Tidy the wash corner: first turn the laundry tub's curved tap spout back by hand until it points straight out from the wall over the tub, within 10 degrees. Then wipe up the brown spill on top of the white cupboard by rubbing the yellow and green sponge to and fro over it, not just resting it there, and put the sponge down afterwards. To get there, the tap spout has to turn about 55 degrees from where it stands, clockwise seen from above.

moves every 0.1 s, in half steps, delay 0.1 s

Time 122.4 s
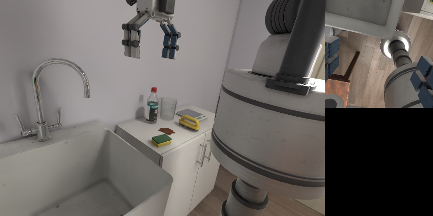C520 R497511374500600500570500571120e557390377

hold
R493502507502498501500
R483504517502492501494
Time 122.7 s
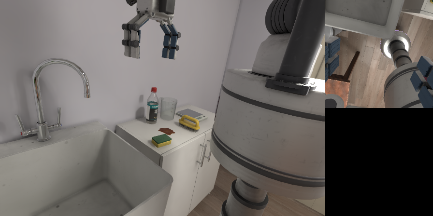C520 R496511375500600501570500572119e556391377

R468508531502486504500
R456514545505480506490
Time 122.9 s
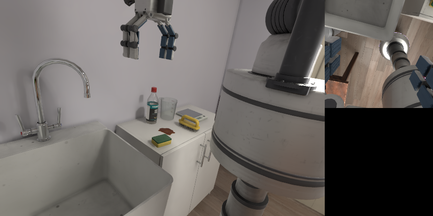C520 R494512377499600501567500575114e554391378

R444516558506474509500
R435518567506468509490
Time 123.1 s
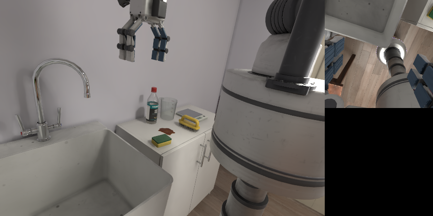C520 R488513383496600503560500580108e551393379

R426520573507466510500
R425520574508466513490
